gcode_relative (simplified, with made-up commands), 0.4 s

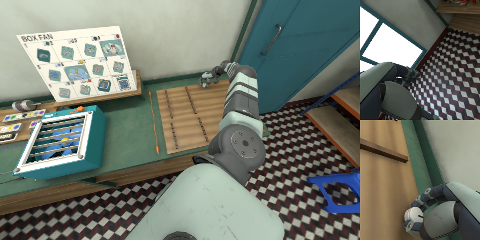R 433 -675 37, 1 0 -100, 99 10 1, 21, tips 13 23 104, 20 56 105, 5 58 105, -8 34 53. L 141 588 169, 0 0 -100, -63 -78 0, 81, tips 13 10 103, 18 -89 104, 3 -89 105, -11 -90 102. Base. Head -48 57. Camera 100 -53 640, 36 -40 -84, -74 -68 0

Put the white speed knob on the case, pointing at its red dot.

T1 G91 G1 X2.5 Y36.2 Z36.1 A0.0 B0.0 C0.0 S6.0
T1 M100 (ring) 0.0 0.1 -2.9
